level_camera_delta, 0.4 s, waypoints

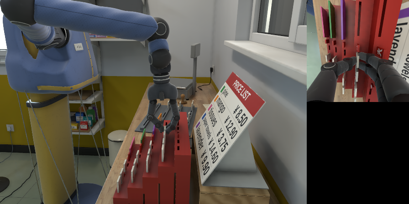R 42 385 899, 7 100 -1, 99 -7 -9, 0, tips 0 -12 176, 15 10 178, -15 10 178. Base. Camera 586, 0 30 95, 100 1 0

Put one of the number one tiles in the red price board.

R500496499500500500507t500496500i500504501m500504500 B500500500
